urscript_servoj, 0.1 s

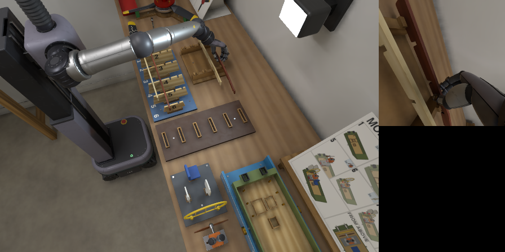R joints 101 8 49 49 -97 -53 41, 696 -111 49, -2 -39 -92, 100 3 -4, 1, tips 14 34 104, 18 48 103, 3 47 102, -10 55 102. Torso joints 766. Base. Camera 333 -822 843, 12 46 -88, 95 -32 -4
servoj([1.7709, 0.1437, 0.8558, 0.8580, -1.6869, -0.9294, 0.7226])
rq_move(251)
set_thumb([0.014, 0.034, 0.104])
set_index([0.018, 0.048, 0.103])
set_middle([0.003, 0.047, 0.102])
set_ring([-0.010, 0.055, 0.102])
set_torso([0.766])
set_base([0.000, 0.000, 0.0000])

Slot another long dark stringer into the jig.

servoj([1.7719, 0.1429, 0.8566, 0.8565, -1.6856, -0.9309, 0.7208])
rq_move(255)
set_thumb([0.015, 0.046, 0.099])
set_index([0.017, 0.043, 0.102])
set_middle([0.003, 0.043, 0.100])
set_base([0.000, 0.000, 0.0002])
